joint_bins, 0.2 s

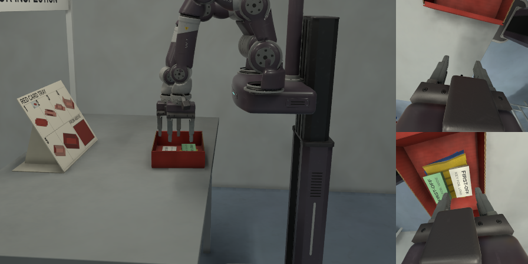R joints -21 25 55 81 0 19 -72, 390 -65 100, 0 0 -100, 100 4 0, 61. L joints -7 15 47 110 0 8 -80, 333 155 143, 1 0 -100, -100 -6 -1, 61. Torso joints 786. Base. Camera 241 1696 580, 2 -97 -26, -100 -2 1

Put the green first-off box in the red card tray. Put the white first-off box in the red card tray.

131 113 128 140 128 131 125 254 136 123 124 130 129 136 120 254 128 128 128 128
